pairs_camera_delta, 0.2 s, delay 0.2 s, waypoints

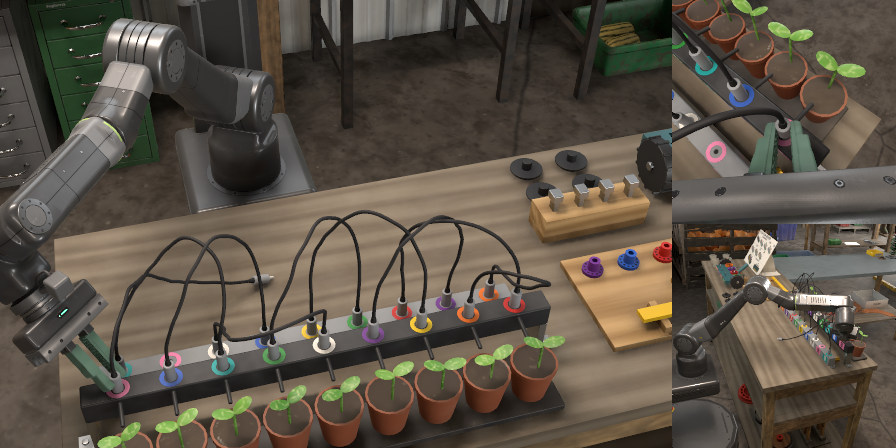R -295 199 1160, 59 77 25, -50 59 -63, 12. Base. Camera 1056, -1 -73 -68

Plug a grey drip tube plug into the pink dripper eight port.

position x=-1 y=-2 z=-1 rotation rx=-0.3 ry=-0.6 rz=+0.5 grip=+18 | base forward=+0 left=+0 turn_left=+0.0
